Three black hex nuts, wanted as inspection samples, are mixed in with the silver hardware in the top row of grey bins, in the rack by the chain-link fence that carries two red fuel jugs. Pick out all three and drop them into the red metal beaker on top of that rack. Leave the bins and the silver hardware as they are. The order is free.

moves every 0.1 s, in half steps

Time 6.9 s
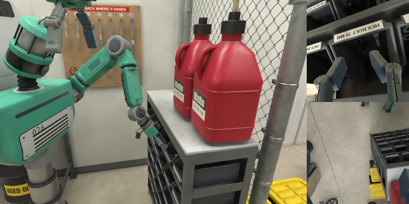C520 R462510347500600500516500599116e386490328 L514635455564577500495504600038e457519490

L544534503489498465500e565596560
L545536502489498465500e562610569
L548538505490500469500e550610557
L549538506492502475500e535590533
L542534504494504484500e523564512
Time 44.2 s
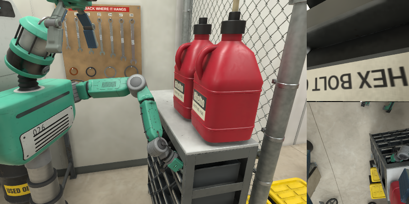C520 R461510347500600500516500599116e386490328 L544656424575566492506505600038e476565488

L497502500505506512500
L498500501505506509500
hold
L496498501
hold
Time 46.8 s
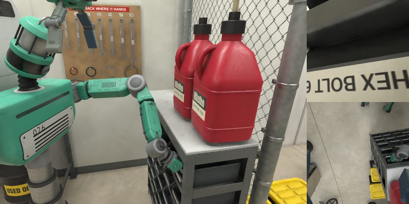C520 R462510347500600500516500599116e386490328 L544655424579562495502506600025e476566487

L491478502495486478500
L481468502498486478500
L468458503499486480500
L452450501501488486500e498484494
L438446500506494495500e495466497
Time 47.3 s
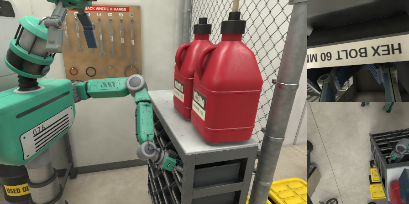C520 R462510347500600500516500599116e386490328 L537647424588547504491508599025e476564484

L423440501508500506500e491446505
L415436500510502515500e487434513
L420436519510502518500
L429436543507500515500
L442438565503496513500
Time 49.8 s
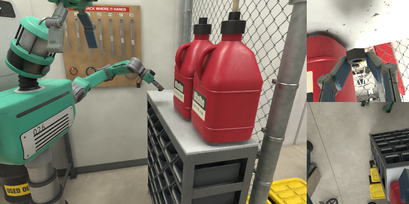C520 R462510347500600500516500599116e386491328 L510579533574566515481499598025e410566580

L539472598502498496500
L540474596502498496500
L542474595
L545476595499498496500
L546478594501498494500
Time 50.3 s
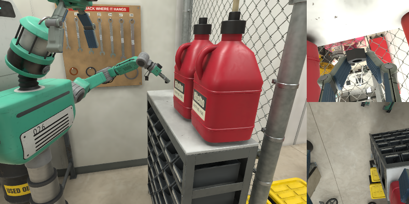C520 R462510347500600500516500599116e386490327 L522574560575565515480500598025e408570581

L547482596
L547484596502498496500
L549488594
L549492594500498497500
L549494594502498496500
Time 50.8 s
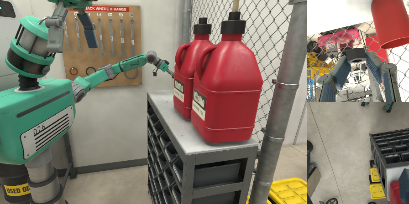C520 R462510347500600500516500599116e386490327 L535572587576563516479500598025e413563578

L548496593502498496500
L543496584502496496500
L537494570
L524494542
L509492514
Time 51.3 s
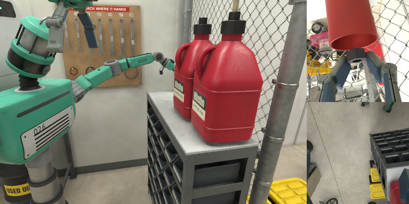C520 R462510348500600500516500599116e386490327 L546572608577562517478500598025e425555572

hold
hold
hold
hold
hold
L496494493
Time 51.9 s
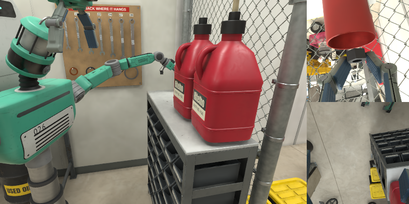C520 R462510347500600500516500599116e386490327 L547572608577562518478500597025e425555572

hold
hold
hold
L496496495500500500517
hold
hold
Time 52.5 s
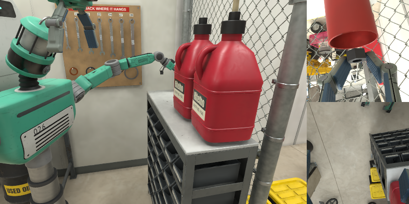C520 R462510347500600500516500599116e386490327 L547572608577562518477500597029e425555572

hold
hold
hold
L483490496
L460480489498500501500
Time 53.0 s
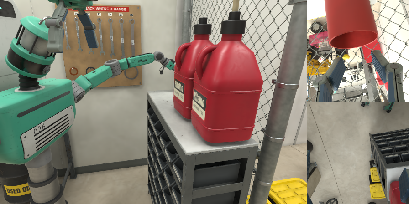C520 R462510347500600500516500599116e386490327 L546571607577562518478500597042e424555572

L433470485498500504500
L415462482498500507500
L408456477498500510500
L408456477497500513500
L417458480499500514500e478528511
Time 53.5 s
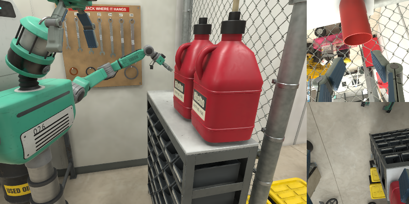C520 R461510347500600500516500599116e386490327 L525562603573567517477500597042e410563579

L429464483497500513500e489520506
L451476488498500510500e497508503
L476486493
hold
L497496497500500503500
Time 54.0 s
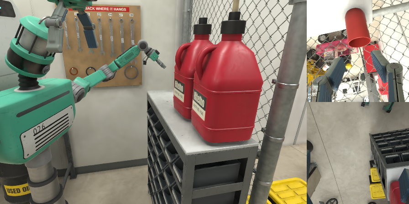C520 R462510347500600500516500599116e386490327 L515557600568571516477500597042e408566580

hold
hold
hold
hold
hold
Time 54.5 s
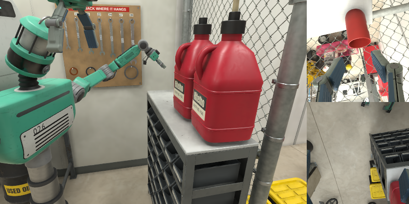C520 R462510347500600500516500599116e386490327 L514557600568572516477500597042e409566580

hold
hold
hold
hold
hold
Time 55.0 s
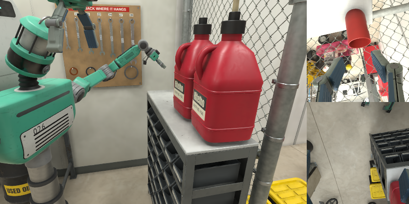C520 R462510347500600500516500599116e386490327 L515557600568572516477500597042e409566580

done
